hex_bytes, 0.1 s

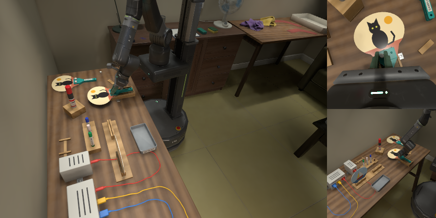R -230 730 890, -50 87 -7, -14 0 99, 13. Base. Camera 781, 7 69 72, 100 -9 0

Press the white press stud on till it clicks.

8028047FE800800800CB5800800800
